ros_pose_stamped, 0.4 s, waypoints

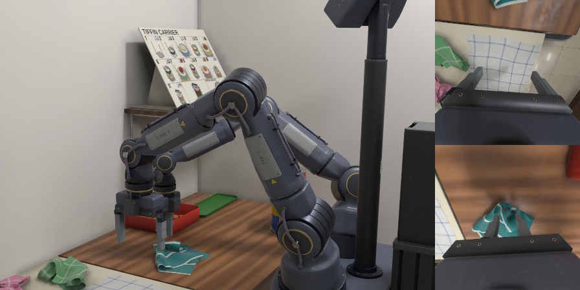R 549 43 63, 0 0 -100, 3 -100 0, 36. L 449 298 142, 0 0 -100, -100 0 0, 108. Base. Camera -327 1354 625, 46 -87 -18, -88 -47 1
right_pose: {position: {x: 0.5488, y: 0.0427, z: 0.0631}, orientation: {x: -1.000, y: -0.016, z: 0.002, w: 0.001}}
right_gripper: {position: 0.0357}
left_pose: {position: {x: 0.4491, y: 0.2976, z: 0.1418}, orientation: {x: 0.708, y: -0.706, z: -0.001, w: 0.002}}
left_gripper: {position: 0.1082}
base: {forward: 0.0000, left: 0.0000, turn_left: 0.000}

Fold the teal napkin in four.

right_pose: {position: {x: 0.5321, y: 0.0228, z: 0.0751}, orientation: {x: -0.985, y: -0.170, z: 0.002, w: 0.001}}
left_pose: {position: {x: 0.4472, y: 0.2556, z: 0.1262}, orientation: {x: 0.725, y: -0.689, z: -0.002, w: 0.003}}
left_gripper: {position: 0.0832}
